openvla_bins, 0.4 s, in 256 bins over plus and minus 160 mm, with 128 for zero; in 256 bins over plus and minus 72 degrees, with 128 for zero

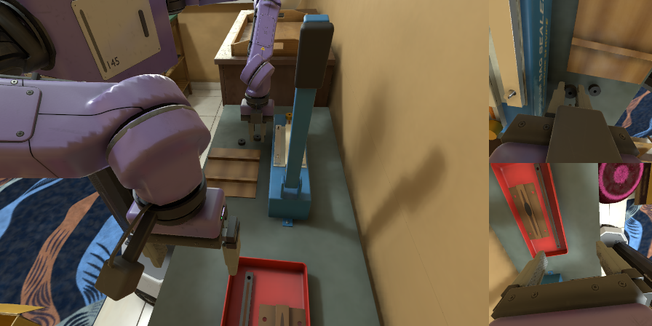R -67 130 349, 4 74 67, -99 -5 11, 94. L 42 -85 818, 4 74 67, -99 -5 11, 24. Base. Camera 524, -4 -74 -67

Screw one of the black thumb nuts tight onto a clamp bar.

128 128 128 128 128 128 255 128 123 123 128 126 126 52 128 128 128
